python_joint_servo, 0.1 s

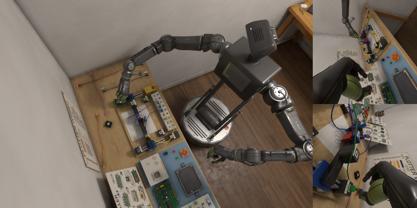R joints 59 53 -54 58 109 -43 -95, 662 -414 111, 60 -14 -79, 40 90 14, 12, tips 15 28 124, 15 65 125, 6 43 74, -10 40 66, -21 39 59. L joints 85 72 -78 110 103 -44 -71, 518 248 245, 67 0 -74, 0 100 0, 11, tips 15 -28 124, 15 -66 126, 6 -43 74, -10 -40 66, -21 -39 59. Torso joints 463. Base. Camera 881 167 1424, -27 -28 -92, -77 64 3
right.servo_j([1.023, 0.926, -0.938, 1.010, 1.903, -0.759, -1.666])
right.gripper.move(0.012)
right.move_thumb(0.015, 0.028, 0.124)
right.move_index(0.015, 0.065, 0.125)
right.move_middle(0.006, 0.043, 0.074)
right.move_ring(-0.010, 0.040, 0.066)
right.move_little(-0.021, 0.039, 0.059)
left.servo_j([1.481, 1.264, -1.365, 1.926, 1.804, -0.774, -1.246])
left.gripper.move(0.011)
left.move_thumb(0.015, -0.028, 0.124)
left.move_index(0.015, -0.066, 0.126)
left.move_middle(0.006, -0.043, 0.074)
left.move_ring(-0.010, -0.040, 0.066)
left.move_little(-0.021, -0.039, 0.059)
torso.move(0.463)
base.move(0.000, 0.000, 0.000)

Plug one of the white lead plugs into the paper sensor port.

right.servo_j([1.108, 0.976, -1.019, 1.121, 1.757, -0.806, -1.536])
right.gripper.move(0.011)
right.move_middle(0.006, 0.044, 0.075)
right.move_little(-0.021, 0.039, 0.060)
left.gripper.move(0.012)
left.move_thumb(0.015, -0.029, 0.124)
left.move_middle(0.006, -0.044, 0.074)
left.move_little(-0.021, -0.040, 0.059)
